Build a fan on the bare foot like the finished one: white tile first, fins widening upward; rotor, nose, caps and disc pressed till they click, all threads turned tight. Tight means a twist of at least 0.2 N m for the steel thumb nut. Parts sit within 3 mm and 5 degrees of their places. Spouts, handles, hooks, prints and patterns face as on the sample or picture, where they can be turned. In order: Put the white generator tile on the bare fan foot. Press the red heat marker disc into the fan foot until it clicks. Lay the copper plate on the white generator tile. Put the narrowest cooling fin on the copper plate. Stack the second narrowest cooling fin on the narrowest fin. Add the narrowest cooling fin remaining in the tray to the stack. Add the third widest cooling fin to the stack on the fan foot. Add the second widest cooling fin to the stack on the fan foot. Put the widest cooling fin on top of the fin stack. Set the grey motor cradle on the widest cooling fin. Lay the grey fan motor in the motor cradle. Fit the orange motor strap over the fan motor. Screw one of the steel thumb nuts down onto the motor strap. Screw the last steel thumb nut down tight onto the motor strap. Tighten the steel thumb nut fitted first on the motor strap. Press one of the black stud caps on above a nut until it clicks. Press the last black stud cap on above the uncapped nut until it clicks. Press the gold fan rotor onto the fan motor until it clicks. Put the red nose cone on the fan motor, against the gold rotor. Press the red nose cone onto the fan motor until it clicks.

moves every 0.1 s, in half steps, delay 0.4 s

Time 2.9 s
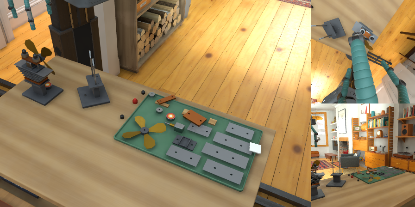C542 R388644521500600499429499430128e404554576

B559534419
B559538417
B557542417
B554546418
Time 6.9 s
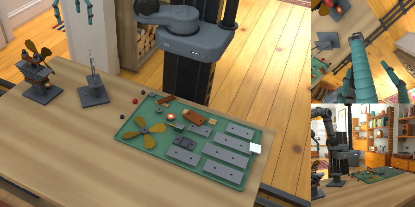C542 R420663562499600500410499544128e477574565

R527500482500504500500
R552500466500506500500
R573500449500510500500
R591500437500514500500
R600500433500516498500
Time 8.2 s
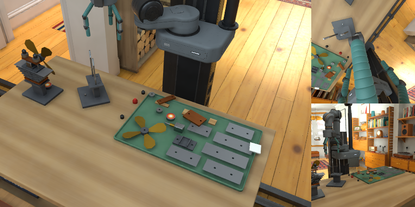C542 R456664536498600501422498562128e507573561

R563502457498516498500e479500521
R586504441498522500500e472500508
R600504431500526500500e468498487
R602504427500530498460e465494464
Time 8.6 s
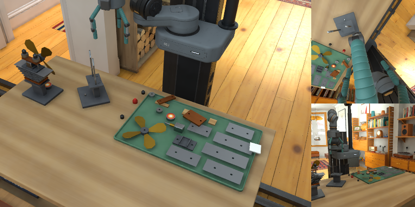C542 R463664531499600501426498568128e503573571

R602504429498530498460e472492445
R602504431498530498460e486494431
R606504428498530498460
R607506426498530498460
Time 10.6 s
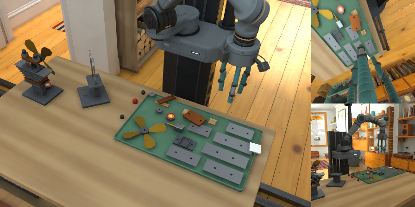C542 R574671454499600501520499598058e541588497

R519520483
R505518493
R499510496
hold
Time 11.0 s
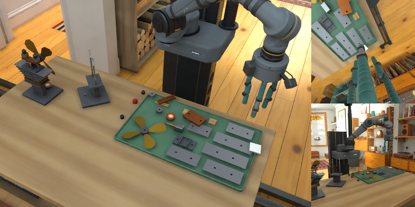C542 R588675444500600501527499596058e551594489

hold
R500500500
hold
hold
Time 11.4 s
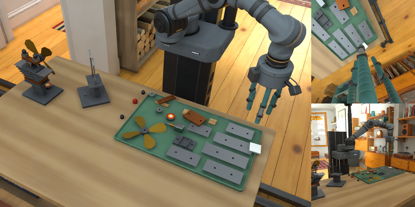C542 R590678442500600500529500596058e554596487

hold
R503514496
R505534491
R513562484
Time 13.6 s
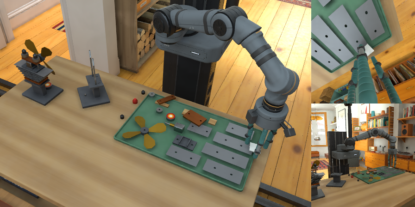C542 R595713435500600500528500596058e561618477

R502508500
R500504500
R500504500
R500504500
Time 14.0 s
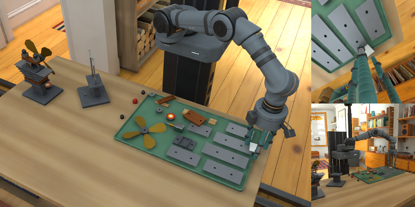C542 R596715435500600500527500596058e562618477

hold
hold
R500500500500502500481
hold
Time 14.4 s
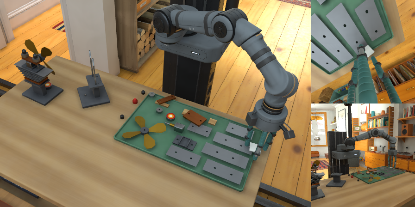C542 R596716435500600500527500596058e562619477

hold
R500500500500498500500
hold
R500498500500502500500
R500494500500502500500
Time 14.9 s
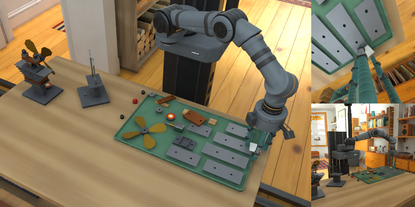C542 R596716435500600500528500596048e562619477

R500490500500498500500
R500484500
R500478500
R500478500
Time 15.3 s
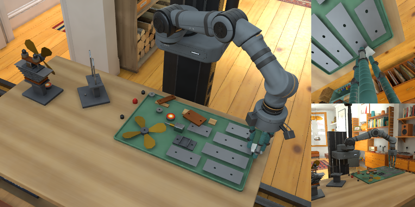C542 R596716435500600500528500596039e562619477

R500482500
R500490500
R500496500
hold
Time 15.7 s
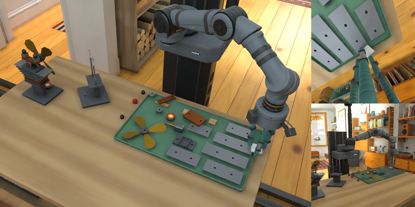C542 R596713435500600500527500596039e561617477

hold
hold
R500500500500500500519
hold
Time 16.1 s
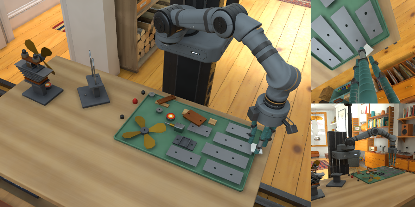C542 R596710435500600500527500596039e561616478

hold
hold
hold
hold
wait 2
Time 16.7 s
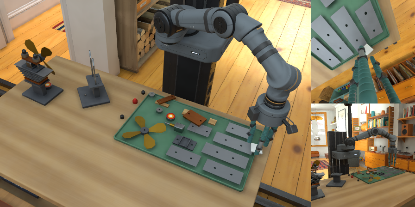C542 R596710435500600500527500596057e561616478

R500504500
R500506500
R500512500502500500500
R500516500
R500512500
hold
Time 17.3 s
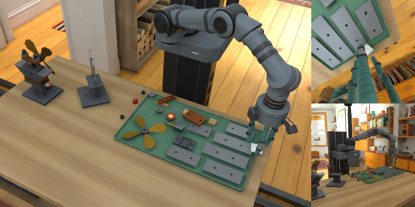C542 R596711435500600500527500596058e561616478

hold
hold
hold
hold
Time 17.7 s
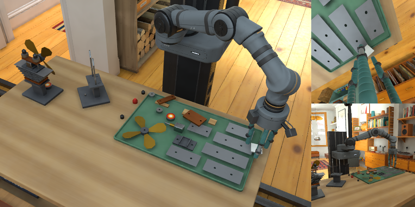C542 R596713435500600501527499596058e562617477

hold
R502502498500496500500
R507504497500492500500
R509506497498488500500
R506508499498490500500
R502510500500496500500
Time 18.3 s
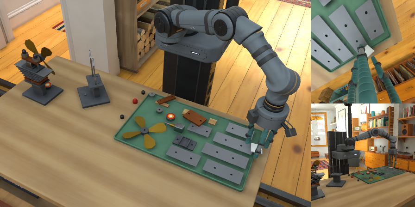C542 R596713435500600501526499597058e562618477

R500510500
R500510500
R500506500
R500504500
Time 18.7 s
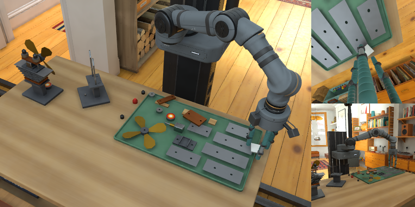C542 R597715435500600500520500598058e563618477

R500504500
R500504500
hold
hold
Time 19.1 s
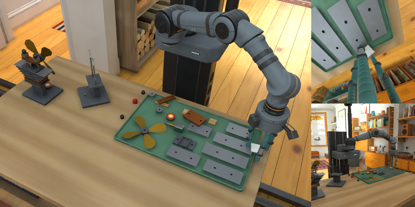C542 R597716434500600500520500598058e563620476

R500500500500502500481
hold
hold
R500500500500498500500
R500500500500500500500
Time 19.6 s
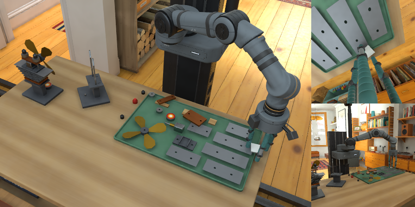C542 R597717434500600500520500598058e563620476

hold
R500496500
R500490500500498500500
R500482500
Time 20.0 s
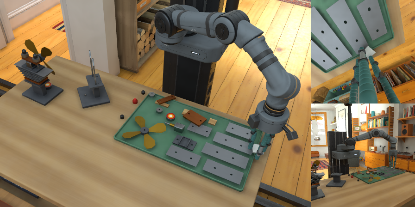C542 R597717434500600500520500598039e563620476

R500478500
R500478500
R500482500
R500490500
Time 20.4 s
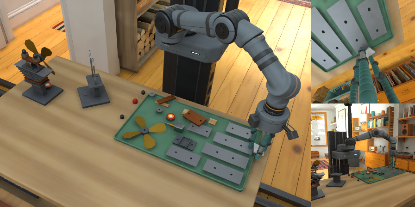C542 R597715434500600500520500598039e563619476

R500496500
R500498500
hold
hold
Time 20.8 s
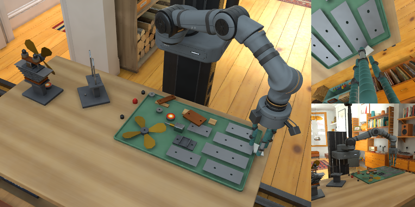C542 R597711434500600500520500598039e563617477

hold
R500500500500500500519
hold
hold
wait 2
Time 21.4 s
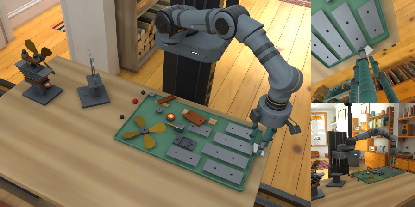C542 R597711434500600500520500598039e563616477

hold
hold
hold
R500502498
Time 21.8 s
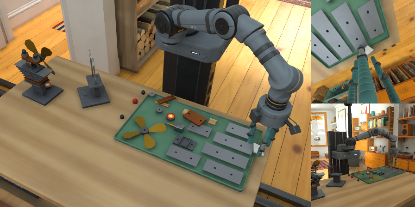C542 R597711435500600500520500598058e563616477

R500504498
R500510500
R500516500
R500512500
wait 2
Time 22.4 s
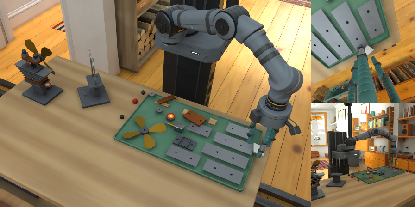C542 R597711434500600500520500598058e563617477

hold
hold
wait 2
R504502499506498511500
R507502497513496522500
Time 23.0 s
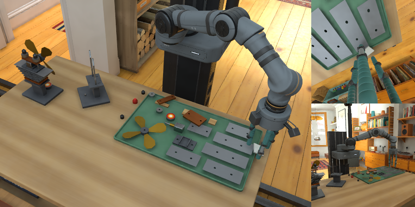C542 R597713434500600500520500598058e563618477

R512502498514494525500e569546472
R510502498514496525500e568552478
R505500497514496525500e574562479
R507502497515496523500
R509502497510496516500
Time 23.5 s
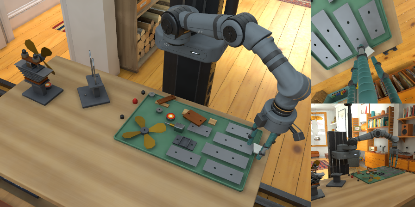C542 R599714434487599508518494598058e573624472

R506502503506498511500
hold
R500500502
hold
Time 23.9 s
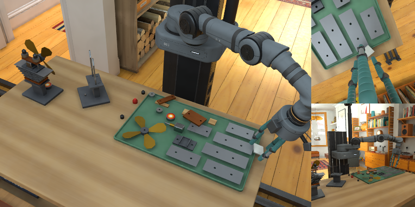C542 R600714433472594518517486598058e588636469

hold
R502502500
R502506500
R500510498
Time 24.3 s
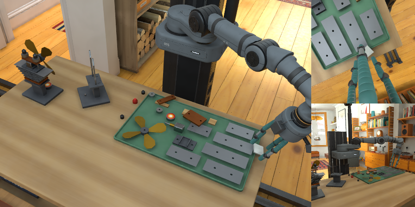C542 R600714434470594519517486597058e591640470

R498512498
R500512500
R502512502
R500512502
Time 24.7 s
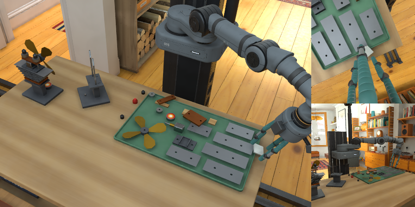C542 R600714434470594519517486598058e591641470

R500512502
R498510500500498500500
R498508500
R500500500500500500500
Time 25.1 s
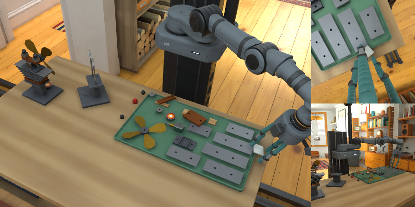C542 R600718434470593519517486597058e591643470

R500500498
R500500498
Re506516503
hold
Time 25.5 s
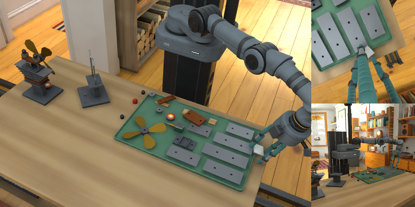C542 R600719434470594519516486598058e591643470

hold
R500500500500502502481
R500500502e505508505
hold
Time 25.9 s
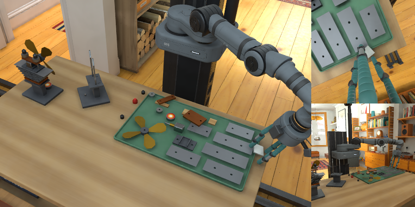C542 R600719434470593519517486598058e592646470

hold
R498498500e492502499
hold
R498496500
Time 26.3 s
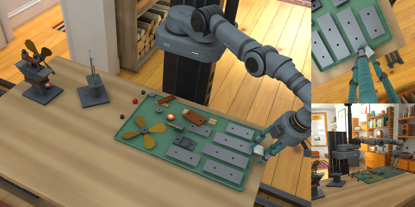C542 R600719434469593519518486597048e592647470

R502490500500498500500
R502482498
R500478500e513486508
R498478502e517488511
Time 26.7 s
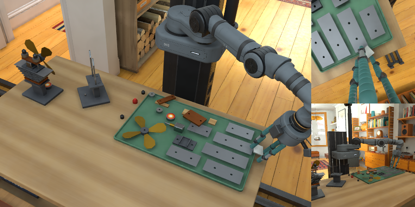C542 R599718434469593519518486597046e592647470

R500482502500500500500
R500490500
R498496500
hold
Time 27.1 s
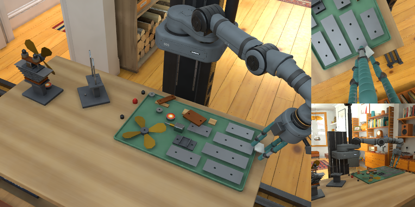C542 R600714434469593519517486598046e593644471

hold
hold
hold
hold
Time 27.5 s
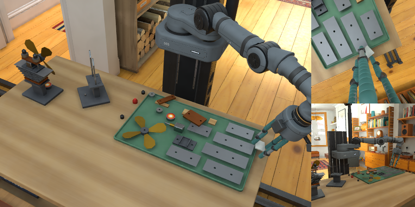C542 R600712434469593519517486598046e594643471

hold
hold
R500498498e489502492
R496490499e474500482
R488480502e464484484
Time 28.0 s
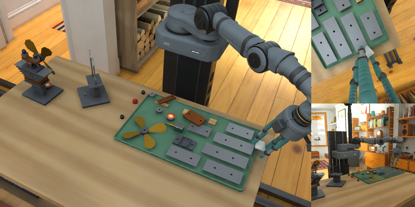C542 R600712434469593519517486598046e594643471

R476476508e455462491
R471476516501498496500e446456498
R467476519e444456506
R462476520502498498500e452458509
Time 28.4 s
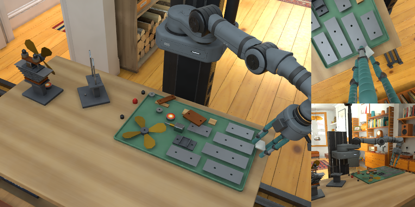C542 R599711434468593518517486598046e591643470

R447474526503496496500e434444518
R424462535501494496500e412426531
R402454545501494494500
R395452548501494492500
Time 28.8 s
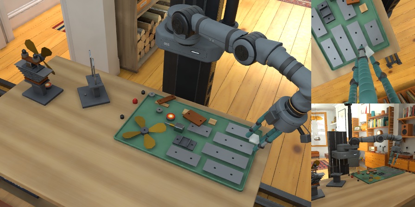C542 R592706437470594518515486598046e580634470

R393456548501492492500
R395458548501490494500
R395458550501490494500
R393458550501490492500
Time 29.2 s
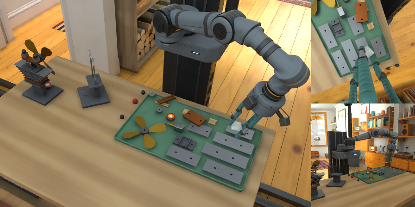C542 R575697445473595516510487599046e562620477

R391460548501488492500
R391462548501488492500
R394462546499488492500
R394464546499488492500
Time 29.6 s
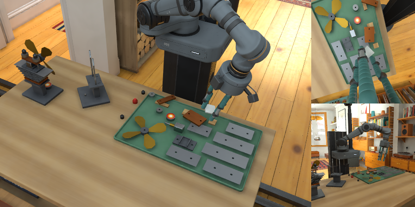C542 R552688456478597513502487599046e538606492

R391464548499488492500e427462578
R391466548499488492500
R391466550499488492500
R393468548497488491500
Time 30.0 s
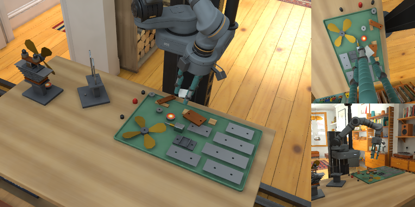C542 R528680466484598509492489599046e519593509

R392470546497488491500
R391470548499488494500
R389472548499490494500
R391474548497490493500
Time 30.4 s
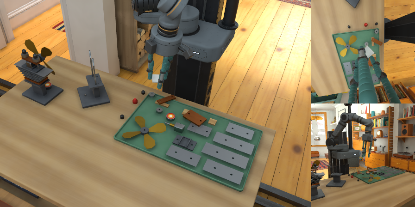C542 R501671479491599505480493598046e500582531

R389478548497490495500
R389480550497492495500
R394486546499492496500
R402492541498492498500
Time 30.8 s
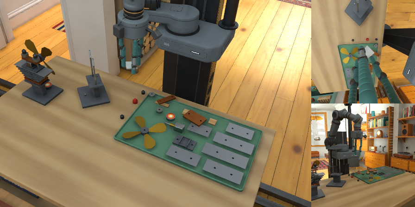C542 R477665490496600502472497596046e490578545

R418502536498494500500e468514513
R437512529500496500500
R456516520
R477518506
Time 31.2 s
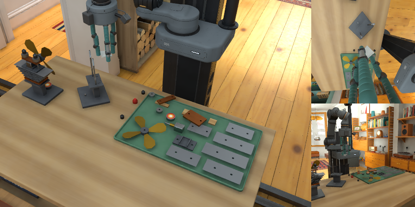C542 R454662501500600500466500594046e482577551

R491514503
R500506502500500500500
hold
hold
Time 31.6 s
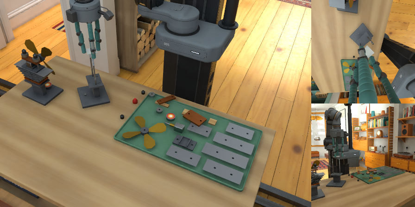C542 R443665505501600500464500593046e477580552

hold
hold
R500500500
hold
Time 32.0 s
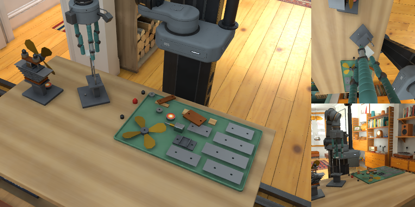C542 R443666506501600500464500593046e477580552

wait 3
R499508506500496500500
R498520510500492500500
R499540508500494500500
R500560502
R500580498
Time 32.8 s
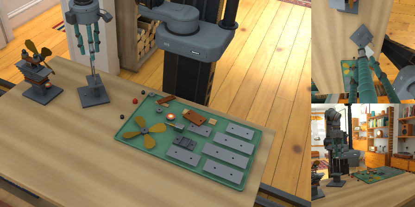C542 R443666506501600500464500593046e477580552

R500590500
R500582500
R500564500
R502544500
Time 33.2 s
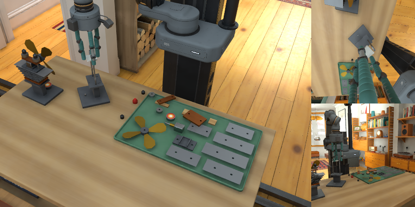C542 R443677507501600501461500592046e475583550

R500530502
R500514500
hold
hold
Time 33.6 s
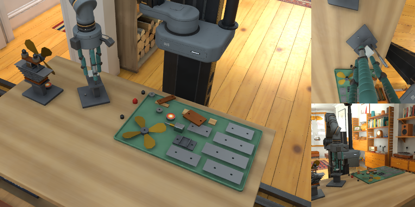C542 R443692507501600500461500592046e472587547

hold
hold
hold
hold
hold
